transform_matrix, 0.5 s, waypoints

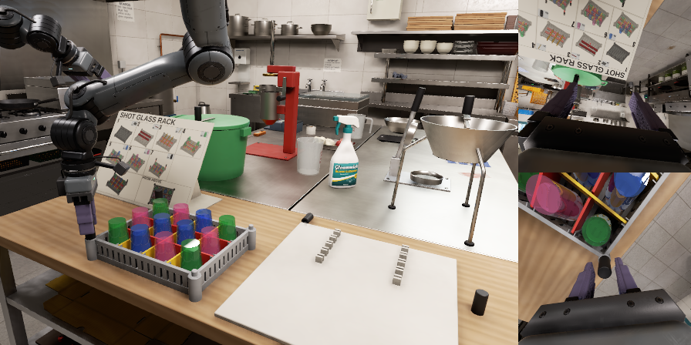R 122 79 937, 0 -1 -100, -77 -64 0, 38. L 423 309 1216, 77 0 -64, 0 100 0, 94. Base. Camera -406 -550 1307, 88 36 -31, 38 -92 3
right matrix: 0.643 -0.766 0.005 0.122 -0.766 -0.643 -0.013 0.079 0.013 0.005 -1.000 0.937; gripper: 0.038
left matrix: -0.643 0.001 0.766 0.423 -0.002 1.000 -0.003 0.309 -0.766 -0.004 -0.643 1.216; gripper: 0.094
base: 0.000 0.000 0.000

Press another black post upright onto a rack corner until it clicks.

right matrix: 0.648 -0.762 0.006 0.155 -0.762 -0.648 -0.002 0.048 0.005 -0.003 -1.000 1.008; gripper: 0.041
left matrix: -0.647 -0.002 0.762 0.423 -0.005 1.000 -0.001 0.309 -0.762 -0.004 -0.647 1.216
